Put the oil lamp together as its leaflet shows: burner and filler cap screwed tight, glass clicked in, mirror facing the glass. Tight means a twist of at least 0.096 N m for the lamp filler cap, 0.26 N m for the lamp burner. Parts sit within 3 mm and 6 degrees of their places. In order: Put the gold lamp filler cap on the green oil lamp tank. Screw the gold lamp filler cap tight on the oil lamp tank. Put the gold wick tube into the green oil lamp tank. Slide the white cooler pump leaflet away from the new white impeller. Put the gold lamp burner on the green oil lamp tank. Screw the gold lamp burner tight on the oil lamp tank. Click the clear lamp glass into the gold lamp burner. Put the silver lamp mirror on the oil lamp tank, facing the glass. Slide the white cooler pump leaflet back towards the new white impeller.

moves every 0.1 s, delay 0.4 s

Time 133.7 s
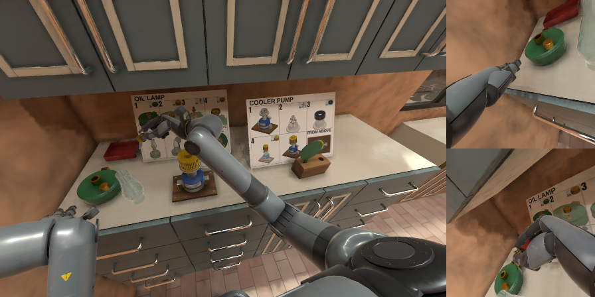C541 R436571346412533467464498593000t516535623i524557625m506545563r487542557e548608294 L400613283495600502585506447029t558397574i534355595m506347601r478356597e442624203 E483541

R455512490498494489500e473459523
R456513491498494487500t504509497i499490495r500501500e470451521
R460512494499495487500e467452514
R465510496499496487500e464458504
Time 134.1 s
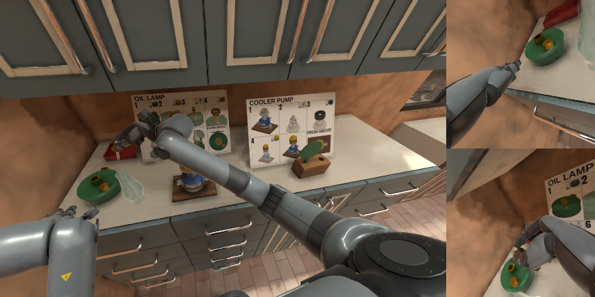C541 R416577340419543459457504590000t516535623i524557625m506545563r487542557e540597304 L400613283495600502585506447029t558397574i534355595m506347601r478356597e442624203 E483541

R470509496499496487500
R475507497500496489500
R480506497500496491500
R486504498500498493500
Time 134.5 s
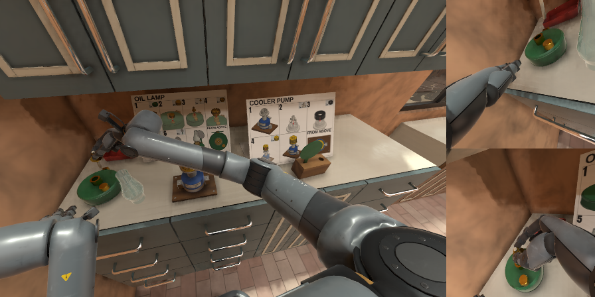C541 R397583335432555451450514586000t517534623i524557624m506545563r486543557e527578312 L400613283495600502585506447029t558397574i534355595m506347601r478356597e442624203 E483541

R493502499501499496500
hold
hold
hold
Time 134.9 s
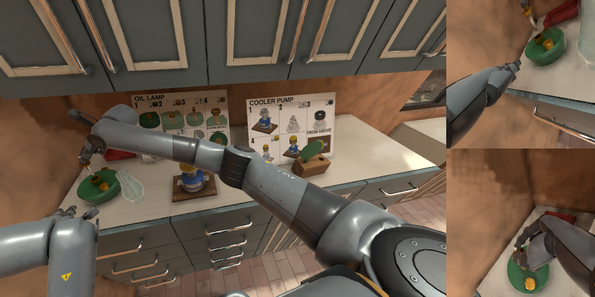C541 R387587333446565447448524582000t517534623i524557624m506545563r486543557e511566308 L400613283495600502585506447029t558397574i534355595m506347601r478356597e442624203 E483541

R501509499500501499500
R502518498
R501521498e503506501
R501521500e502502502
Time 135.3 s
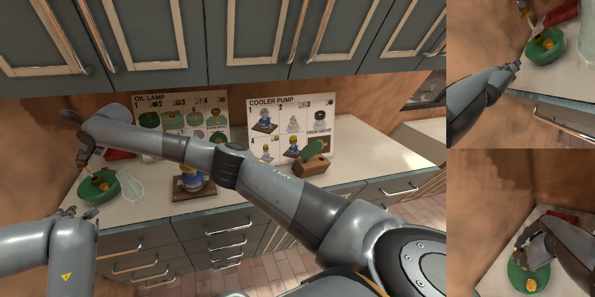C541 R385588333449567447448525582000t517534623i524557624m506545563r486543557e508563306 L400613283495600502585505447029t558397574i534355595m506347601r478356597e442624203 E483541

R501520501e501502501
R501519501
R500514500
R500509499e499501500
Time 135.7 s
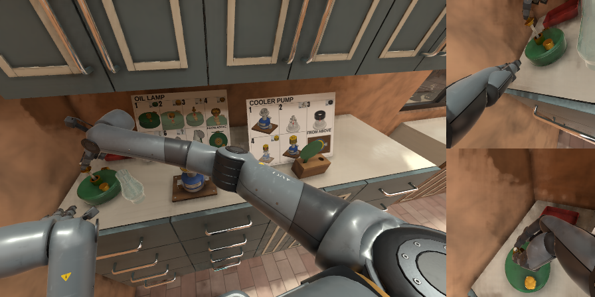C541 R385594332449568447449525582000t517534623i524557624m506545563r486543557e509565306 L400613283495600502585505447029t558397574i534355595m506347601r478356597e442624203 E483541

R500507500500500499500e499497500
R501506501e499496501
R500507500e500499500
R500506500t501510497i499491497
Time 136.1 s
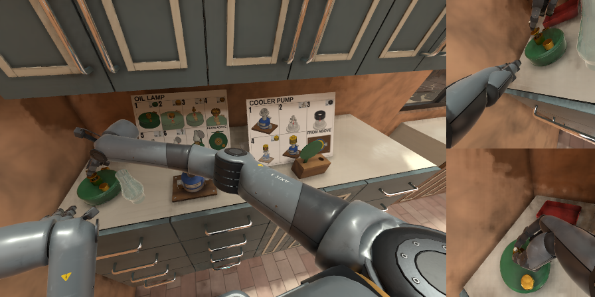C541 R385602333449567447449525582000t517534623i524557624m506545563r486543557e509567306 L400613283495600502585505447029t558397574i534355595m506347601r478356597e442624203 E483541

hold
hold
hold
Rt502507498i499493497
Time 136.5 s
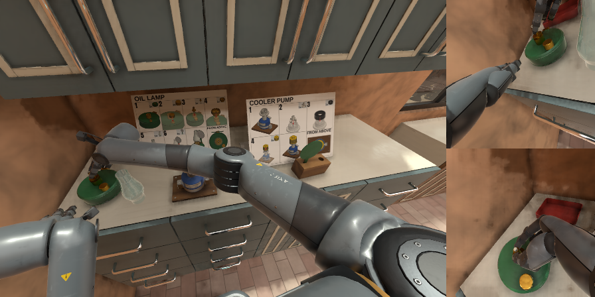C541 R385605333449568447449526582000t517534623i524557624m506545563r486543557e509566306 L400613283495600502585505447029t558397574i534355595m506347601r478356597e442624203 E483541

Rt501502499i500497499
Rt500499500i500501500
Rt500499500i500501500
Rt500498500i500502500
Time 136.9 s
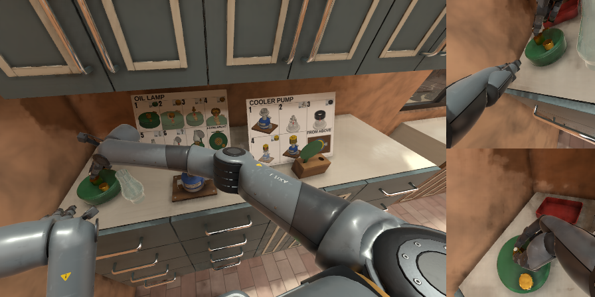C541 R385606333449568447449526582000t516535623i524557624m506545563r486543557e508566306 L400613283495600502585506447029t558397574i534355595m506347601r478356597e442624203 E483541

Rt500498500i500502500
Rt500494500i500506500m500500502r500499501
Rt501490501i501511501m500499506r500499505
Rt501491501m500498507r500499505
Rm500499507r500499505
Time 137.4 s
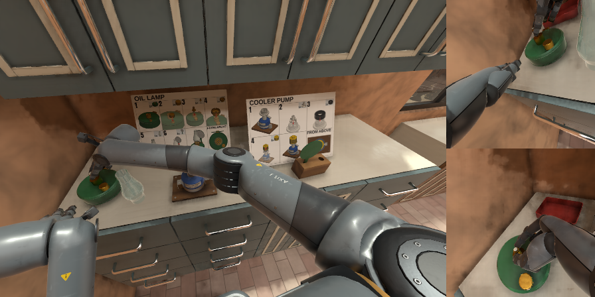C541 R385606333449568447449526582003t516532623i525560624m506545563r486543557e508566306 L400613283495600502585505447029t558397574i534355595m506347601r478356597e442624203 E483541

Rt500497500i500503500m500500506r500499505
Rr500499504
Rr500499503
hold
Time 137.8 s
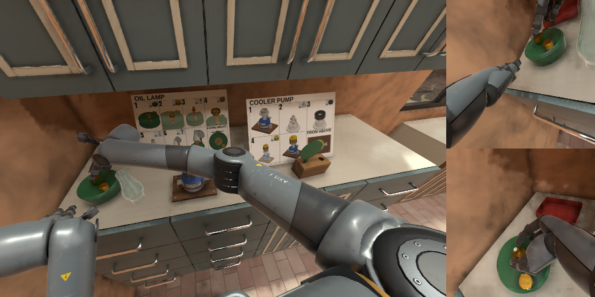C541 R385606333449568447449526582017t517523624i526570625m506543569r487542561e508566306 L400613283495600502585505447029t558397574i534355595m506347601r478356597e442624203 E483541

R502499501m500500501r500500501
R509494509
R518488518
R529487523500498499500
R537490523501496496500
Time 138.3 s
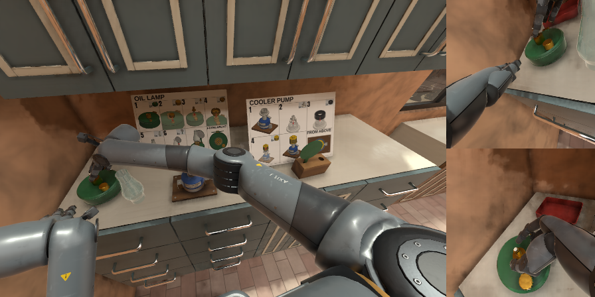C541 R385606333449568447449526582020t517521624i526572625m506544574r487540566e508566306 L400613283495600502585505447029t558397574i534355595m506347601r478356597e442624203 E483541

R547496522501494493500
R554501520502491490500e534493518
R559504519503487488500
R561506518503485487500
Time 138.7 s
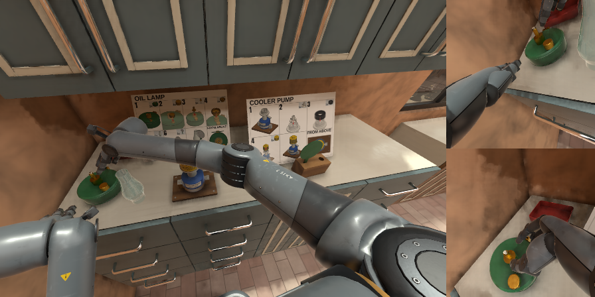C541 R392602339450568447448526582020t517521624i526572625m506544575r487540567e515566311 L400613283495600502585505447029t558397574i534355595m506347601r478356597e442624203 E483541

R562508517503483486500
R561509515504481486500
R560510513505480485500
R561511512506480484500e521490505
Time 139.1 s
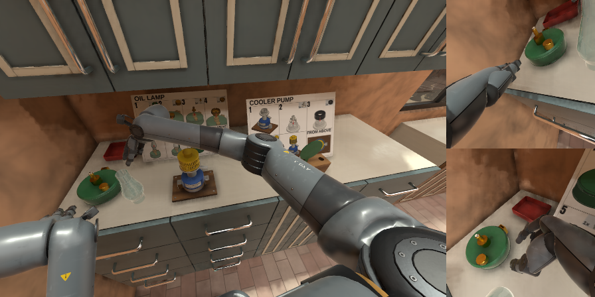C541 R415602348466576444442530576020t517521624i526572625m506544575r487540567e529564318 L400613283495600502585505447029t558397574i534355595m506347601r478356597e442624203 E483541

R561511511507480483500e520489505
R561510511508480483500e521491504
R561508512510481482500e523492503
R562506513512483480500e526489502
